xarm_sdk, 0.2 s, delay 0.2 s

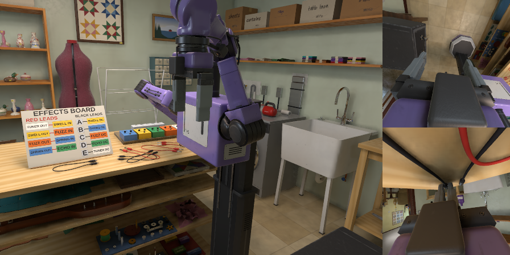R -236 -430 882, -66 34 -67, -46 -89 0, 11. L 383 394 1304, 0 0 -100, 0 -100 0, 94. Base. Camera 659 867 1413, -49 -83 -26, -86 50 3
right.set_servo_cartesian([-236.1, -430.0, 882.3, 179.9, 48.0, -27.5])
right.set_gripper_position(97)
left.set_servo_cartesian([383.0, 393.5, 1303.6, -180.0, 0.0, 0.0])
left.set_gripper_position(850)
base.move(0.0, 0.0, 0.0)

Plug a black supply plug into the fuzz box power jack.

right.set_servo_cartesian([-194.2, -441.2, 950.2, 179.6, 43.8, -28.6])
right.set_gripper_position(1)
left.set_servo_cartesian([383.1, 393.9, 1303.6, -180.0, 0.0, 0.0])
base.move(0.1, 0.0, 0.0)
